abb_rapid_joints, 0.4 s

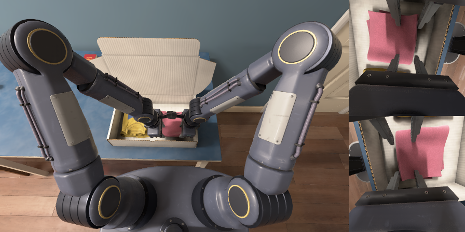R joints -6 47 16 126 -76 21 1, 356 -36 42, 10 22 -97, 100 -3 9, 40. L joints -7 44 10 127 -69 16 -10, 355 56 42, 9 -23 -97, -100 1 -9, 40. Torso joints 521. Base. Head 0 60. Camera 39 1 737, 49 0 -87, 0 -100 0
T_ROB_R: MoveAbsJ [-5.9,46.6,15.8,125.7,-75.7,20.6,0.8], vmax, fine, tool0;
T_ROB_R: g_MoveTo 40.2;
T_ROB_L: MoveAbsJ [-7.0,44.2,10.2,126.9,-69.3,16.1,-9.7], vmax, fine, tool0;
T_ROB_L: g_MoveTo 40.3;
Set_torso [520.9];
Set_base [0.0,0.0,0.0];
Set_head [0.0,60.2];

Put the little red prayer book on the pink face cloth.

T_ROB_R: MoveAbsJ [-0.2,47.1,22.8,124.1,-64.7,26.5,-10.5], vmax, fine, tool0;
T_ROB_R: g_MoveTo 40.5;
T_ROB_L: MoveAbsJ [0.9,44.8,19.6,125.0,-58.8,24.2,-21.2], vmax, fine, tool0;
T_ROB_L: g_MoveTo 40.5;
Set_base [0.0,-0.1,0.0];
